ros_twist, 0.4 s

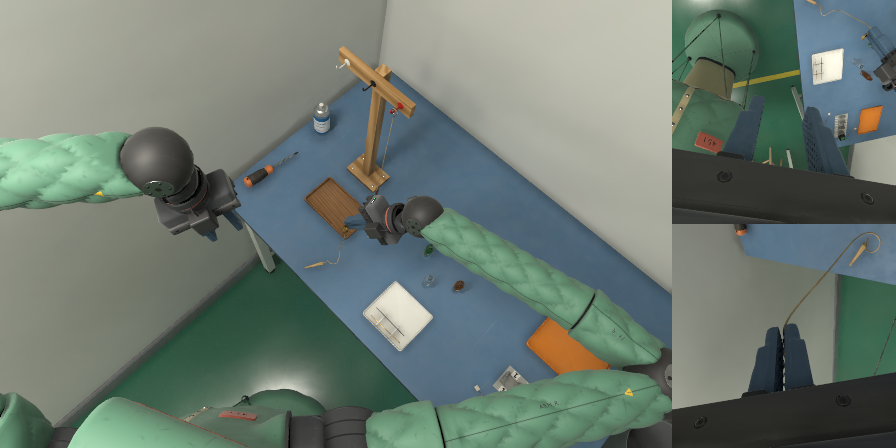R 566 -296 303, 28 66 -70, -55 -49 -68, 4. L 443 -60 611, -5 -20 -98, 30 -94 17, 36. Camera 136 -217 1338, 38 -4 -92, -7 -100 1

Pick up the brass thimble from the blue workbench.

right_twist: {linear: {x: -0.001, y: -0.005, z: 0.133}, angular: {x: 0.55, y: 0.34, z: -0.29}}
right_gripper: {position: 0.000}
left_twist: {linear: {x: 0.057, y: -0.168, z: -0.005}, angular: {x: -0.34, y: 0.25, z: 0.56}}
left_gripper: {position: 0.036}
